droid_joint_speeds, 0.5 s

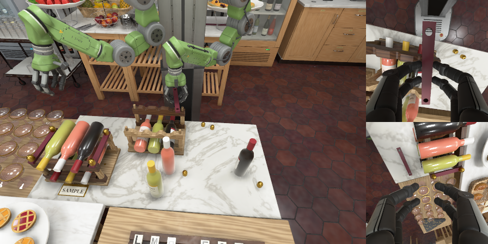R joints 60 -14 73 74 108 162 68, 301 -575 351, 13 -23 -96, 93 -32 20, 31, tips 18 -23 146, 18 24 146, -18 23 147, -18 -23 146. L joints -56 -31 64 85 106 163 74, 259 -68 223, 0 1 -100, -2 100 1, 19, tips 18 18 144, 18 -17 145, -18 -18 144, -18 18 145. Torso joints 846. Base. Camera 969 -109 809, -68 7 -73, 10 99 0

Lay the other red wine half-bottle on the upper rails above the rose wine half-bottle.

[0.00, 0.01, -0.01, 0.00, 0.00, 0.00, 0.00, 0.76, 0.000, 0.000, 0.000, 0.000, 0.000, 0.000, 0.000, 0.000, 0.000, 0.000, 0.000, 0.000, 0.00, 0.00, 0.00, -0.01, 0.00, 0.00, 0.00, 0.97, 0.000, -0.002, 0.000, 0.000, 0.000, 0.000, 0.000, 0.000, 0.000, 0.000, 0.000, 0.000, 0.000, -0.013, 0.031, 0.033]
